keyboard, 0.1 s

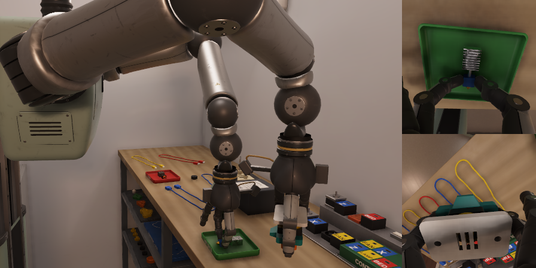R 163 287 646, 0 100 1, 25 -1 97, 72, tips 0 -48 145, 23 79 145, 0 42 147, -23 78 145. L 61 409 888, 0 100 0, 29 0 -96, 13, tips 0 16 144, 23 -96 135, 0 -15 146, -23 -95 135. Base. Camera 431, 0 16 99, 100 -2 0

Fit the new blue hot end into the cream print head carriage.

R> x15 L> r6 x13 index 0 1 1 ring 0 2 0
